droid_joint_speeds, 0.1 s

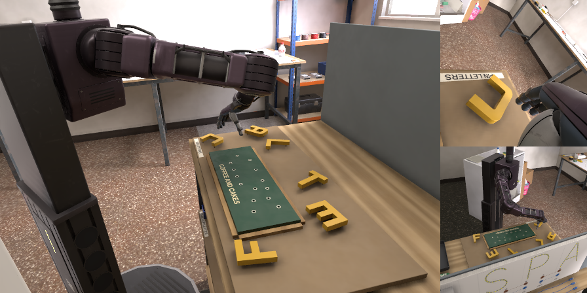R joints 72 54 -95 96 110 -47 -59, 455 -146 925, 0 0 -100, 7 100 0, 81, tips 12 -15 101, 18 93 102, 3 94 103, -11 94 100, -24 92 83. Torso joints 749. Base. Camera -273 -765 1341, 66 61 -45, 65 -75 -7

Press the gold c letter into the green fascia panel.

[0.00, -0.09, -0.09, 0.24, -0.30, 0.18, 0.41, 0.00, 0.000, 0.000, 0.000, 0.000, 0.000, 0.000, 0.000, 0.000, 0.000, 0.000, 0.000, 0.000, 0.000, 0.000, 0.000, 0.000, 0.000, 0.000, 0.00]
